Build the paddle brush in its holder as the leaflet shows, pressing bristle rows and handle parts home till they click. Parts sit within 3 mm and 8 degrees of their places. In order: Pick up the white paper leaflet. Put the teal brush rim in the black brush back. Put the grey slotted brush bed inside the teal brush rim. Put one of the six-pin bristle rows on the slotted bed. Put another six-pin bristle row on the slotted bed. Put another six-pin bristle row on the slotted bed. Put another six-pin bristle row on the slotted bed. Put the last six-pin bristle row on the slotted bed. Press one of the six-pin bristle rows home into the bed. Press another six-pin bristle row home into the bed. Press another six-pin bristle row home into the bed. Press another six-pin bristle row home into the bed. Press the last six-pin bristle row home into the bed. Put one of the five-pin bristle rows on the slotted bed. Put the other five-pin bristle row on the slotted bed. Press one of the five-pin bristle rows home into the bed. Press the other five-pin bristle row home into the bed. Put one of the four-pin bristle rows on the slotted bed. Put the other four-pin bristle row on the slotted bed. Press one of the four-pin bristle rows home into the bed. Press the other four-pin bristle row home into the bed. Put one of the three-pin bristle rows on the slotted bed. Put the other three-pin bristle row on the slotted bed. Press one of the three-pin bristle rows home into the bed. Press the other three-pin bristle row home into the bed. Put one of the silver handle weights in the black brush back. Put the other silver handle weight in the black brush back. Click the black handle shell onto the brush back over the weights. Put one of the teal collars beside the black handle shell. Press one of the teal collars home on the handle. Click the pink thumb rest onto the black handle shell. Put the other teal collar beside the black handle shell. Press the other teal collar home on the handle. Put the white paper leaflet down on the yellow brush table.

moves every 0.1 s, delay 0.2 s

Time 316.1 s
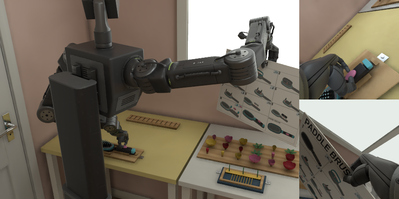C524 R614611578500600500567500574000t512530605i516542605m504541603r489538602l477541592e568584494 L457732620497600492460492409007t515475590i515449592m505462552r492464547l482465542e376663592

hold
hold
L498500500i501508496
hold
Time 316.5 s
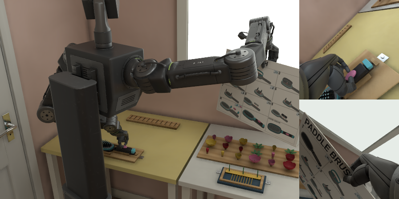C524 R614611578500600500567500574000t512530605i516542605m504541603r489538602l477541592e568584494 L457732620497600492460492409007t515475590i515449592m505462552r492464547l482465542e376663592

Lt500490496i502511494m500501501r500500501l500500501
L498502500t502483492i504517489
L498503500t502479488i505521485
L498505500t502478487i505521484
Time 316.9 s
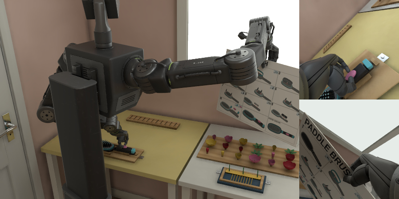C524 R614611578500600500567500574000t512530605i516542605m504541603r489538602l477541592e568584494 L457732620497600492460492409006t515475590i515449592m506462553r492464547l481465543e376663592

L499507500t503476485i506523481r500500499
L499509500t503475484i506524480
L499510500m500499499l500500499
Lr500499500
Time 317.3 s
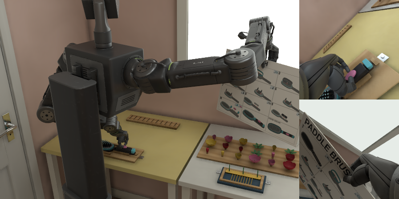C524 R614611577500600500567500574000t512530605i516542605m504541603r489538602l477541592e568584494 L456732620498600493460492409006t515475590i515449592m506463553r492464547l481465543e376663592

hold
hold
L498505500
L498501500500500500500t502480490i504520487
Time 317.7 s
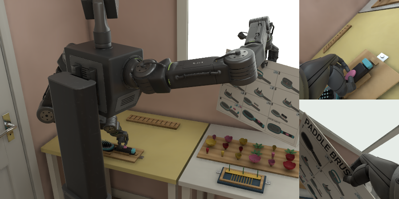C524 R614611577501600500567499574000t512530605i516542605m504541603r489538602l477541592e568584494 L456733620498600493460493408007t515474589i515448592m505462552r492464547l481465543e376663592

L498499500t501493497i502508496
L498498500t500501500i499500500
L499497500t499502500i499499500
L499496499t499503500i499497500
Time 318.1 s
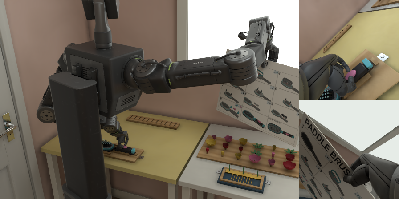C524 R614611578500600500567500574000t512530605i516542605m504541603r489538602l477541592e568584494 L456732620498600493460492409006t515474590i516448592m505462552r492463547l481465542e376663592

L498495499t500503500i500497500
L498494500t500504500i500494500m500501502r500500501l500500501
L498490500t500502500m500501505r500502503l500501503
L499486500r500502505l501502505
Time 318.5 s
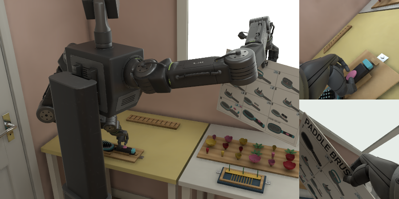C524 R614611578500600500567500574000t512530605i516542605m504541603r489538602l477541592e568584494 L456731620498600493460492409011t514478590i515445592m505462552r492463547l481465543e376663592

L499481500m500500505r500501503l501501503
L499478500m500500505
L498483500r500500502l500500501
L498490500m500501503
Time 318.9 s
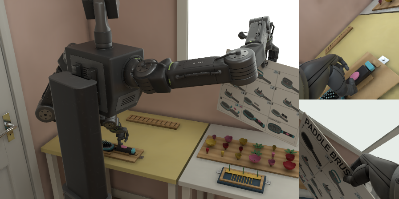C524 R614611578500600500567500574000t512530605i516542605m504541603r489538602l477541592e568584494 L456726620498600493460492408014t514479590i515441592m505463559r492465551l482467547e375662592

Ll500500501
L499499500i500501499m500500501r500500502l501500501
Ll501500501
Lt500500501l500500501
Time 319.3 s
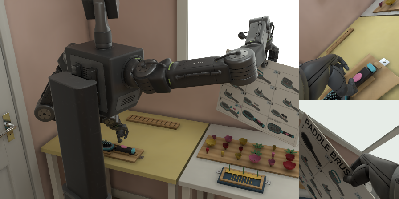C524 R614611578500600500567500574000t512530605i516542605m504541603r489538602l477541592e568584494 L456723620498600493460492408014t514479590i515441592m505464562r492465553l482467548e373661592

Lt500501502i499499502l500500501
Lt500505507i498493508
Lt500516513i498481513
Lt501526511i499476510r500501501
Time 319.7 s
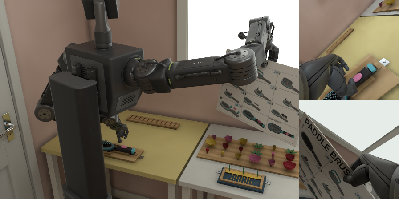C524 R614611578500600500567500574000t512530605i516542605m504541603r489538602l477541592e568584494 L456723620498600493460492409015t514480591i514441593m505463563r492465555l482467549e374661592

Lt499524506i500481504l500500501
Lt498516500i501489499
hold
hold
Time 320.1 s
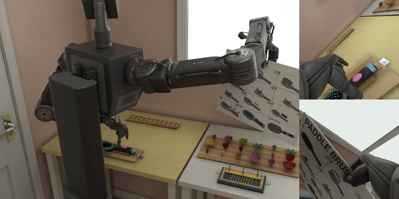C524 R614611578500600500567500574000t512530605i516542605m504541603r489538602l477541592e568584494 L456723620498600493460492409056t514507604i512414605m505463563r492466556l482467550e374661592

hold
L489500505501495500500t500494501i500506500
L480500510501489500500t500488501i500511500
L470500516501482500500t500487501i500512500e489491494
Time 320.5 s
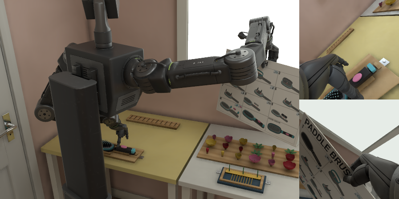C524 R614611578500600500567500574000t512530605i516542605m504541603r489538602l477541592e568584494 L456723620498600493460492408059t513511603i513415605m505463563r492466556l482467550e374661592

L464500519501478500500t500487500i500511500e488490492
L460500521501476501500t500489500i500506500e488490491
L459500521501476501500t500494500i500505500e489492489
L459500522501476501500t500499500i500501500e491493489
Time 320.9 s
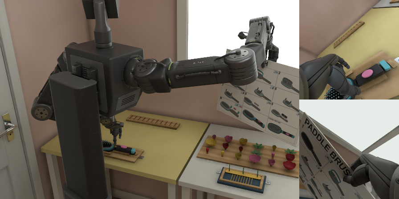C524 R614611578500600500567500574000t512530605i516542605m504541603r489538602l477541592e568584494 L447723625499600493479493402035t513495604i513429605m505463563r492466556l482467550e370659590

L459500522501475501500t500491499i500510499m500500499r500500499l500500499e492493489
L459500522502475501500t500499500i500501500m499500500l501500500
L459500522502475501500t500493500i500506500m500500499e499498482
L459501522502475501500t500503500i500496500m500500501e504501476
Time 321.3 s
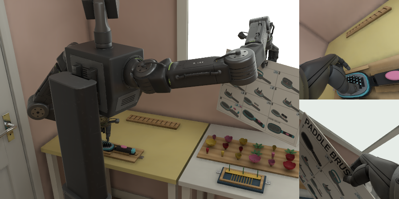C524 R614611578500600500567500574000t512530605i516542605m504541603r489538602l477541592e568584494 L434723632500600494506494400024t513487604i513436605m505463562r492466555l482467550e367656587

L459501521501475501500e506503477
L458500521501475501500e512506475
L458500522501475501500t500501500e519510472
L458500522502475501500m500500499e526515470
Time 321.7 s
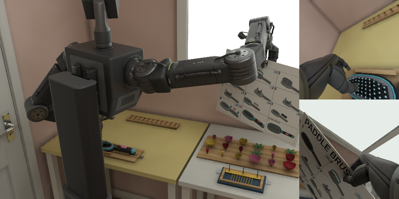C524 R614611578500600500567500574000t512530605i516542605m504541603r489538602l477541592e568584494 L421723640501600495534495406027t513488604i513434605m505463563r492466555l483467550e367655581

L458501521501475502500e527515478
L459501521501475502500e521513490
L459501521501475501500
L459501522502475501500
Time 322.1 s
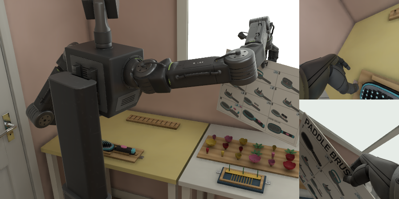C524 R614611578500600500567500574000t512530605i516542605m504541603r489538602l477541592e568584494 L408723647501600496558496419028t513489604i513433605m505463562r492466555l483467550e373659572

L459500522502475501500
L459500523502475501500e523516509
L459500522501475501500e540523506
L459500522501475501500e555528508
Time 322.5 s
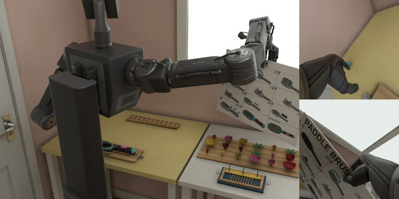C524 R614611578500600500567500574000t512530605i516542605m504541603r489538602l477541592e568584494 L395723654501600498579498438028t513489604i513433605m505463562r492466555l483467550e378662573

L460503520501476501500e558527515
L464511517500478501500e545520523
L469520515500480501500e528513527
L478526510500486501500
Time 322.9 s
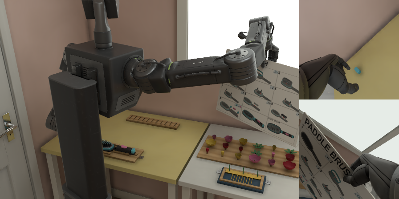C524 R614611578500600500567500574000t512530605i516542605m504541603r489538602l477541592e568584494 L382723662501600500593499462028t513489604i513433605m505463562r492466555l483467550e392670576

L486527506
L494520503501497501500
hold
hold
